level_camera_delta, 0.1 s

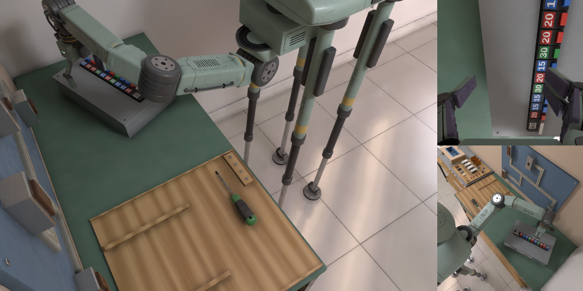R -438 792 883, 0 100 0, 61 0 79, 104. Base. Camera 923, -1 80 60, 100 1 0

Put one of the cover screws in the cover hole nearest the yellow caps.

R505494495500498500500
